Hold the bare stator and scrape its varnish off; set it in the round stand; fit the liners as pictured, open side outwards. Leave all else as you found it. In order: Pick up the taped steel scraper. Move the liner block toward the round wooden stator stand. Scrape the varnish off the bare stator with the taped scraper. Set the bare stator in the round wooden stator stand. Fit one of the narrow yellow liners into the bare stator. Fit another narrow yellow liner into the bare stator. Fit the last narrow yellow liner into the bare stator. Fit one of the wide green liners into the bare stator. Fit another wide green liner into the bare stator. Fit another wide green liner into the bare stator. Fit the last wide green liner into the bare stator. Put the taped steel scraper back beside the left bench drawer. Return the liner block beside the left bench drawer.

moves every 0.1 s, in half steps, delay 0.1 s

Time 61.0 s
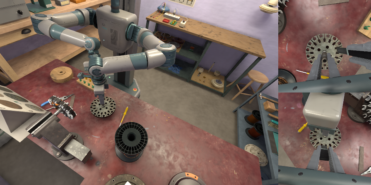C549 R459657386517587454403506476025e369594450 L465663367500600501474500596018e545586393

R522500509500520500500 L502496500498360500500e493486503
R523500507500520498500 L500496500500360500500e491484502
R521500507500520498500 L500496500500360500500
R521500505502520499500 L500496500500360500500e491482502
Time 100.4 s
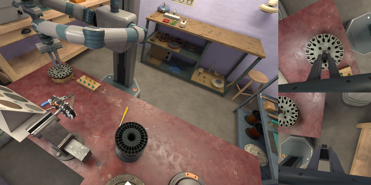C549 R332632490500600501411500546025e305595563 L373659436500600500567500574018e454584409

hold
hold
L504496501500500500520
L504494501
L504482501
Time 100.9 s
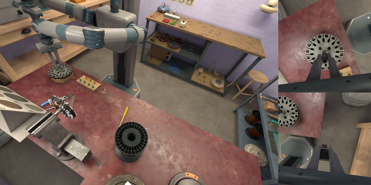C549 R332632490500600501411500546025e305595563 L373659436500600500567500574035e454584409

L504472501
L504450501
L510434500
L539438493500494500500
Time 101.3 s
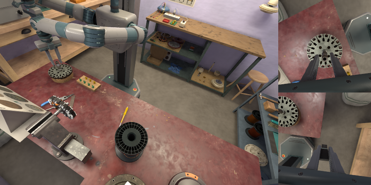C549 R332632490500600501411500546025e305595563 L373654436500600500567500574038e454582410

L573458484500488500497
L606486476500484500500
L626510472500484500496
L634528470500486500500
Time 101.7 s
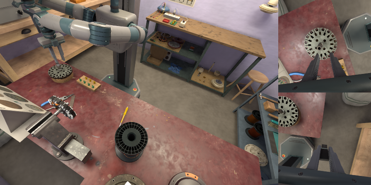C549 R332632490500600500411500546025e305595563 L384648433500600500563500578031e463577406

L636538470500486498497e614510444
L636544470500486498500e614512451
L636546470500486498496e617514455
L636546472500488498500
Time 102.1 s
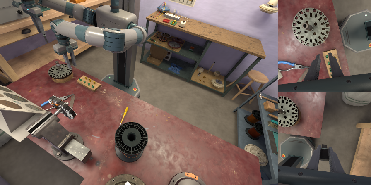C549 R332632490500600500411500546025e305595564 L405654428499600499557501582024e481577397

L636546472502488499497
L630544473500488498500
L623542473500488500500
L600542478500490500500
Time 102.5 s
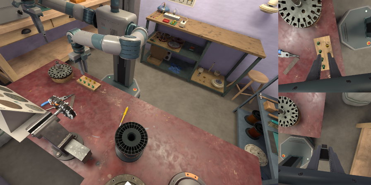C549 R332632490500600500411500546025e305595564 L425662424500600500551501586021e500581391

L575544485e568526489
L547544492
L526540496500498498500
L511526498
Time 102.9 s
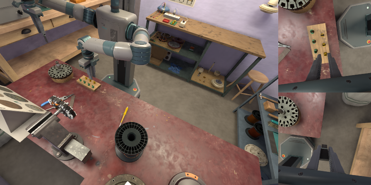C549 R332632490500600501411500546025e305595564 L437669421499600500548501588021e514585389

hold
hold
hold
hold
hold
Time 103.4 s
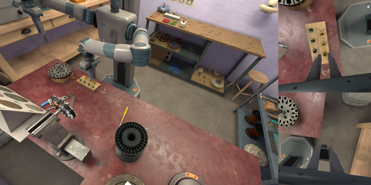C549 R332632490500600501411500546025e305595564 L437671421500600500547500588021e514587388

hold
L502500500
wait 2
L502506500
L502514500
L504522501
L504528501
L504528501
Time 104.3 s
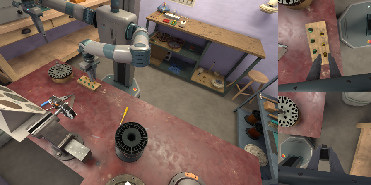C549 R332632490500600501411500546025e305595564 L437673421500600500547500588021e514588388

L504526501
hold
hold
L502502500
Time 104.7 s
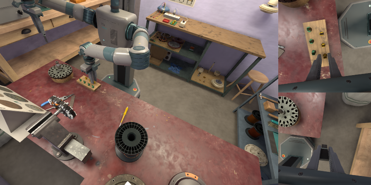C549 R332632490500600501411500546025e305595564 L438677421500600500547500588021e513591387

hold
hold
L502500500500500500488
hold
hold
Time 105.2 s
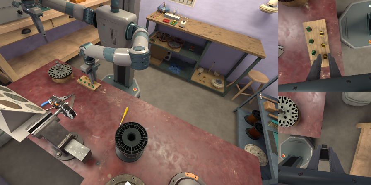C549 R332632490500600501411500546025e305595564 L438678421500600500547500588012e513591387

L502500500500500500497
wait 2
L502492500500500502506
L502480500
L502460500
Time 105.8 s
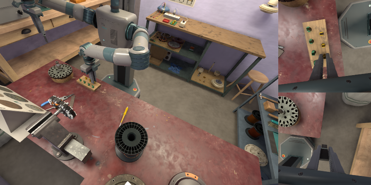C549 R332632490500600501411500546025e305595564 L438678421500600500548500588010e513591387

L501438502500500500500
L495424505e497450512
L479416511500502500500
L453428524500508500500
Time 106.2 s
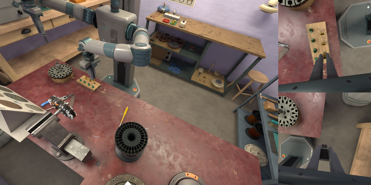C549 R332631490500600501411500546025e305595564 L437669421500600500547500588011e514587388

L424450536500512500500
L398472548500518500500
L382488555500520500500
L375494559500520500500e362498529
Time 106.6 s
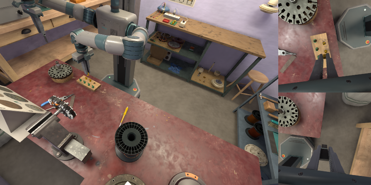C549 R332632490500600501411500546025e305595564 L425661426500600500553500585011e504581390

L373498559500520502500e362500538
L373498559500520502500e367502543
L373498559500522502500
L380498558500520502500
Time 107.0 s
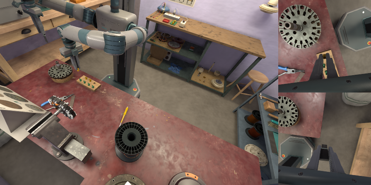C549 R332632490500600501411500546025e305595563 L405661435501600500562500578011e482580396

L389498554500518502500
L408502544500516502500
L431508533
L456516521500508502500
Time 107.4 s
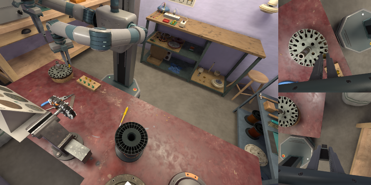C549 R332632490500600501411500546025e305595563 L388661443501600500570499572011e463582404

L477522511
L490522506
hold
hold
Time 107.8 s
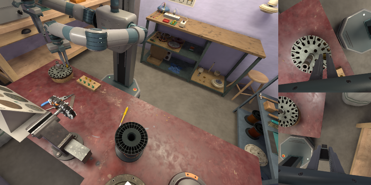C549 R332632490500600501411500546025e305595563 L383664445500600500572500570011e458585406

hold
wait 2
L504500501
L504502501
L504506501
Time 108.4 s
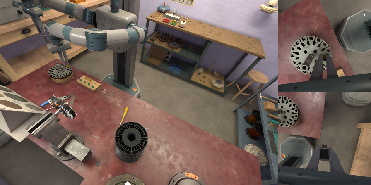C549 R332632490500600501411500546025e305595563 L383665445500600500572500570011e457585406

L504510501
L504512501
L504514501
L502512500
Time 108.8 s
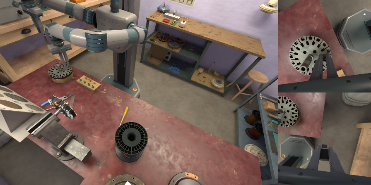C549 R332632490500600501411500546025e305595563 L383667445500600500572500570011e457586406

L502514500
L502514500
L502514500
L501510502
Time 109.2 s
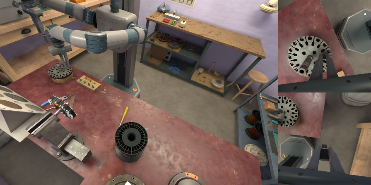C549 R332632490500600501411500546025e305595563 L383669445500600500572500570011e457588406

hold
hold
L504500501
hold
hold
